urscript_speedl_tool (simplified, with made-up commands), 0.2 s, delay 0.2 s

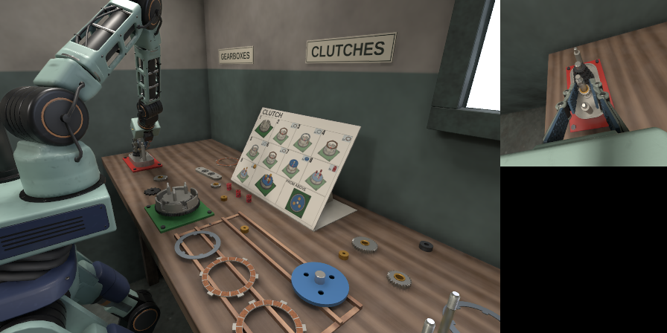R -478 332 1134, -44 68 58, 80 0 60, 29. Base. Camera 417, 0 35 94, 100 0 0

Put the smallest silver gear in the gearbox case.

speedl(in_tool([-0.016, 0.000, 0.015, 0.00, 0.00, 0.00]), a=5)
rq_move(217)
set_base([0.000, 0.000, 0.00])
